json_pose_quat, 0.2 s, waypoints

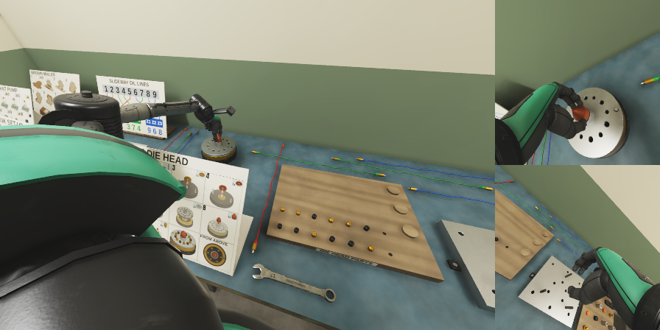R 601 -300 307, 1 0 -100, 87 50 1, 31, tips 15 23 124, 24 70 125, 6 70 125, -10 40 66, -21 39 60. L 488 654 100, -1 1 -100, -76 -65 0, 25, tips 15 -27 124, 24 -68 125, 5 -68 125, -9 -41 57, -21 -41 51. Base. Head 43 40. Camera 72 60 557, 54 52 -66, 69 -73 -2
{"right": {"position": [0.601, -0.300, 0.307], "rotation": [0.005, 0.502, 0.865, 0.003], "gripper": 0.031, "thumb": [0.015, 0.023, 0.124], "index": [0.024, 0.070, 0.125], "middle": [0.006, 0.070, 0.125], "ring": [-0.010, 0.040, 0.066], "little": [-0.021, 0.039, 0.060]}, "left": {"position": [0.488, 0.654, 0.100], "rotation": [0.002, -0.907, 0.420, 0.004], "gripper": 0.025, "thumb": [0.015, -0.027, 0.124], "index": [0.024, -0.068, 0.125], "middle": [0.005, -0.068, 0.125], "ring": [-0.009, -0.041, 0.057], "little": [-0.021, -0.041, 0.051]}, "base": [0.000, 0.000, 0.000], "head": [0.758, 0.705]}

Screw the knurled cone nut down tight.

{"right": {"position": [0.602, -0.301, 0.307]}, "left": {"position": [0.489, 0.653, 0.101], "rotation": [0.002, -0.826, 0.564, 0.003], "gripper": 0.011, "thumb": [0.017, -0.046, 0.118], "index": [0.023, -0.057, 0.122], "middle": [0.005, -0.057, 0.121], "ring": [-0.010, -0.041, 0.058]}}
